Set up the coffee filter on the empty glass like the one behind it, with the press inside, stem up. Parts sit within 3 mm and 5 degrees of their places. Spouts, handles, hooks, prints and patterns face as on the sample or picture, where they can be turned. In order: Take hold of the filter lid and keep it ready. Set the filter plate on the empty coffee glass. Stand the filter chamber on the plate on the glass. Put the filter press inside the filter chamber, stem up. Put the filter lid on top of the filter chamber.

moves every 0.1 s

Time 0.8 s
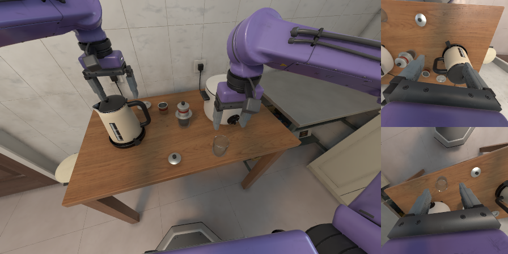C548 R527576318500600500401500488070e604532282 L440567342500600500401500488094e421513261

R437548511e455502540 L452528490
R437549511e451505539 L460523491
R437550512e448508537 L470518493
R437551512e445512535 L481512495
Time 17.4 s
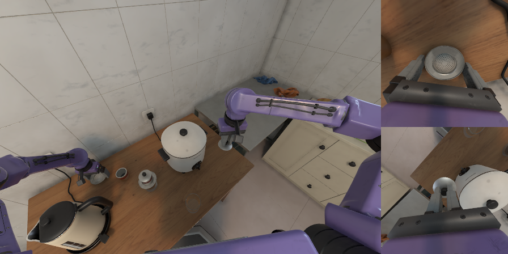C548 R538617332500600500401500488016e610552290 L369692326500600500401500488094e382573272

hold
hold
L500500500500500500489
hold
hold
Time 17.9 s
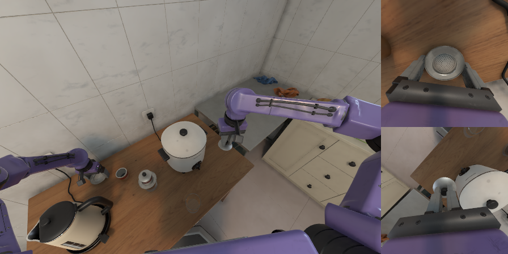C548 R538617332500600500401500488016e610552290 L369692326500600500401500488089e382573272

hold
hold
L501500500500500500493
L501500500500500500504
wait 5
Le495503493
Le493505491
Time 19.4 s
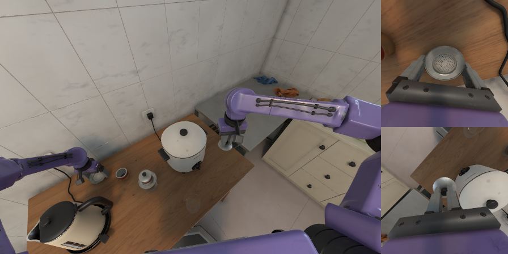C548 R538617332500600500401500488016e610552290 L369688325500600500401500488089e380572269

L524446490
L535440486e495448476
L543440482e498448475
L550443480e502450476
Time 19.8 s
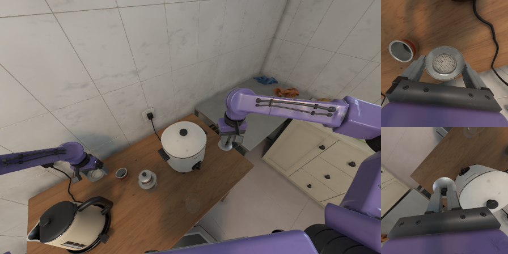C548 R538618332500600500401500488016e610552290 L379670322500600501401500488089e378558263

L555446479e507452479
L559450478e512454483
L562453478e516456487
L565457478e520458491
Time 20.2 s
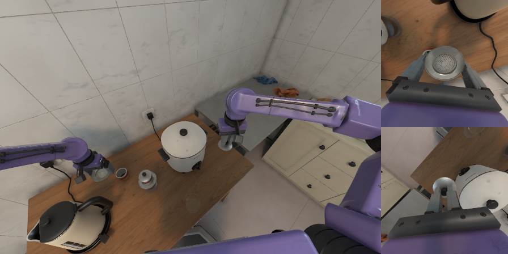C548 R538617332500600500401500488016e610552290 L397655316500600501401500488089e380543257

L567461478e523461495
L569465477e524465498
L571469477e524470500
L573473477e527472505
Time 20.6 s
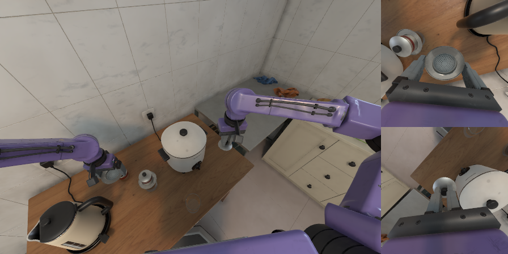C548 R538617332500600500401500488016e610552290 L417645309500600500401500488089e387532256

L574477478e531474509
L575480478e537475514
L577484478e542477518
L578488478e546479521
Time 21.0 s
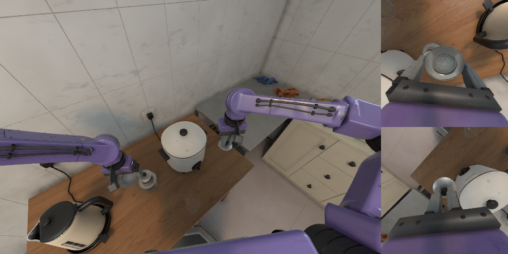C548 R538617332500600500401500488016e610552290 L439638303499600500401499488089e398524259

L578492479e551482523
L579496479e555486525
L579501480e560490526
L579505480e564495526
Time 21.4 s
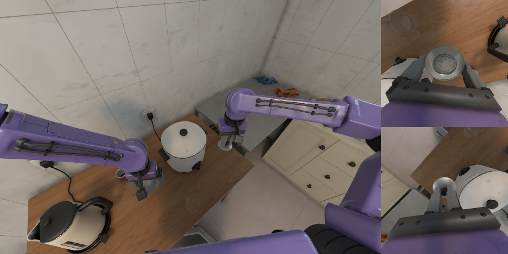C548 R538618332500600500401500488016e610552290 L462637297499600500401499488089e414519266

L579512480500500499500e568500526
L578518481e572506525
L571526482e571513523
L559534485
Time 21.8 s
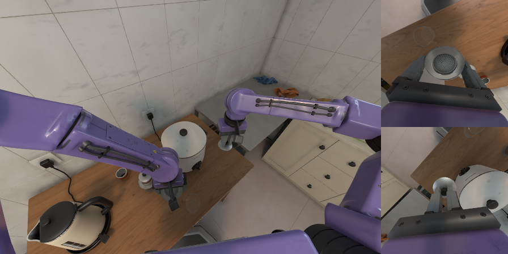C548 R538618332500600500401500488016e610552290 L482641293499600501401499488089e435519274

L542536488
L525533493
L513526496
L505518498
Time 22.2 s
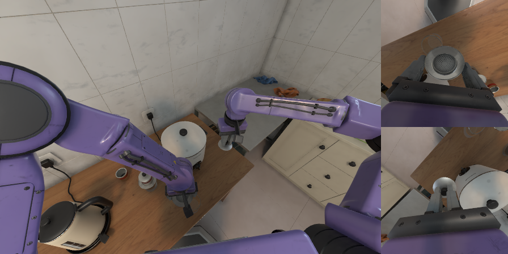C548 R538617332500600500401500488016e610552290 L492651290500600500401500488089e450524278

L502511499
hold
hold
hold
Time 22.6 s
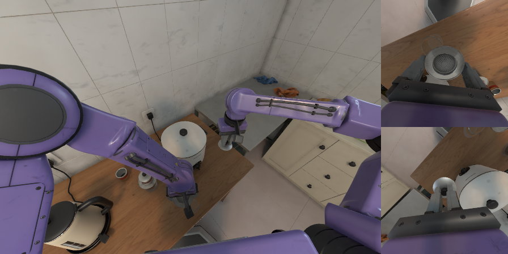C548 R538617332500600500401500488016e610552290 L493654290500600500401500488089e452526279

hold
Le496502503
Le486507510
Le474514518
Le463522524
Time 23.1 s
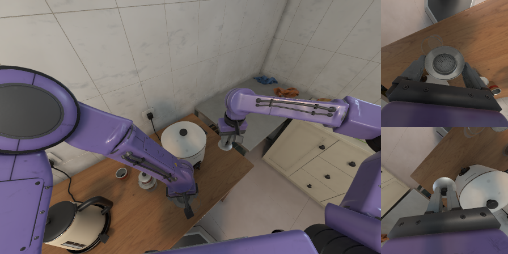C548 R538617332500600500401500488016e610552290 L493654290500600500401500488089e449527281

R499500500 Le456529527
L500500500500500500500e453536527
Le452542525
L502502500e459545522
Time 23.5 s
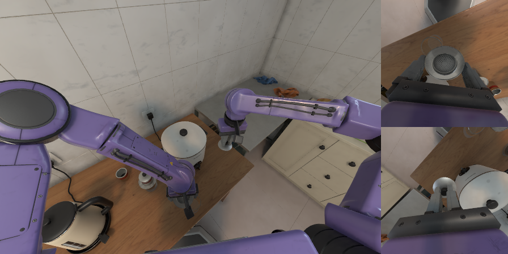C548 R538618332500600500401500488016e610552290 L493654289500600500401500488089e436537289

L508508500e479539518
L517516499e504532515
L527526498e526528514
L532534497e537529513
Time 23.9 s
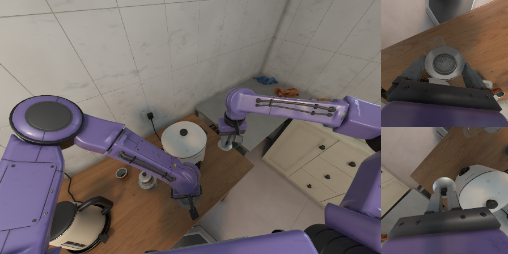C548 R538617332500600500401500488016e610552290 L498659289500600500401500488089e433548294

L527537497e534530511
L518536497
L509529498
L504521499
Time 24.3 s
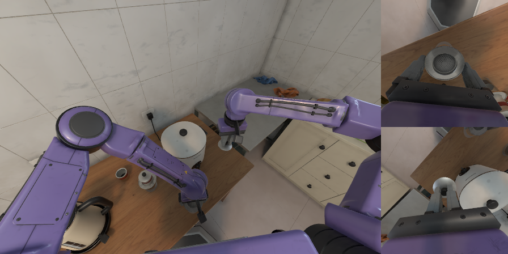C548 R538618332500600500401500488016e610552290 L503669288500600500401500488089e442556297

L501516500
L500512500
L500508500
hold
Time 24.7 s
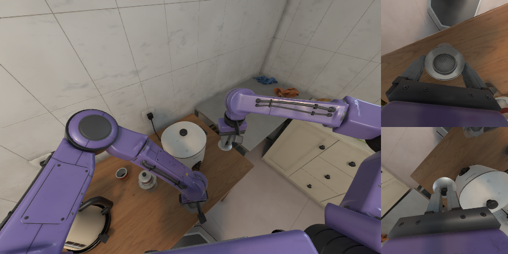C548 R538618332500600500401500488016e610552290 L504673289500600500401500488089e444559298

hold
hold
L500500499500500500510
hold
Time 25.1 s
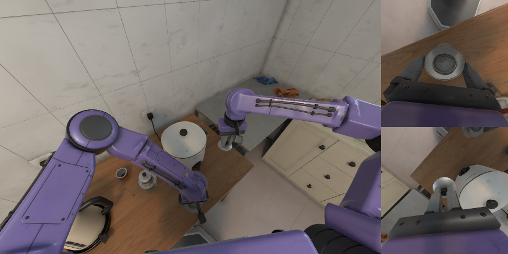C548 R538618332500600500401500488016e610552290 L504673288500600500401500488093e445559298

hold
hold
L500492500
L499484500
L496473502e486482496
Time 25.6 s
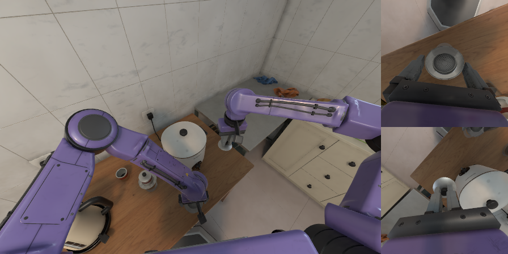C548 R538618332500600500401500488016e610552290 L504672288500600500401500488094e444558297

L489465504e477477494
L476459509e463472491
L463455514e449470487
L450457519
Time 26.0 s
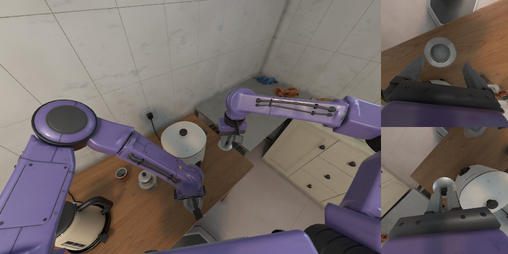C548 R538617332500600500401500488016e610552290 L498660290500600500401500488094e435550295

L442460521
L437465523e430480472
L435469524e430486467
L433473526e432493464
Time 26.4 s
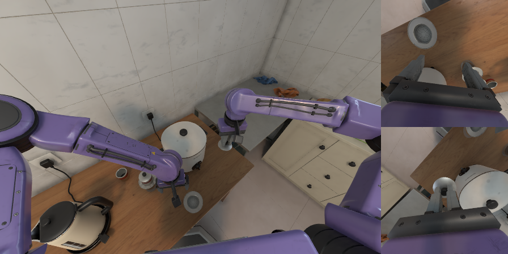C548 R538618332500600500401500488016e610552290 L481649297500600500401500488094e414543288

L431477526e435498461
L430480527e440502459
L429483527e445506458
L428487527e450510458
